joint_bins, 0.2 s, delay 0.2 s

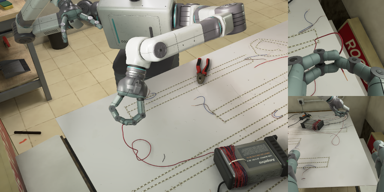R joints 63 69 -1 141 -86 66 -68, 437 -134 329, 66 65 -37, 70 -71 0, 126, tips 0 -75 146, 12 74 147, -12 74 147. L joints 133 34 -106 75 -91 59 -24, 802 136 217, 65 -12 -75, 23 -91 35, 0, tips 0 6 129, 12 -3 131, -12 -2 130. Torso joints 132. Camera 1434 402 875, -74 -23 -63, -24 97 -7

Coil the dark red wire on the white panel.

128 128 128 128 128 128 128 255 128 128 128 128 128 128 128 128 128 122 120 131 122 134 133 99 0 128 128 128 128 128 128 128 128 128 128
